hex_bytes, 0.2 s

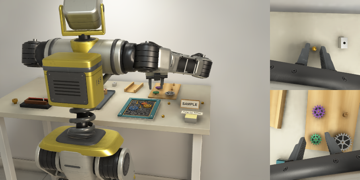R 95 533 1475, -1 93 36, 100 -1 5, 50. L -231 547 1662, 19 91 37, 89 0 -46, 27. Base. Camera 1387, -1 35 94, 100 3 0

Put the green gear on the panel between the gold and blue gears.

7CD7F889A8197F782A8BD800800800800800800C12800800800
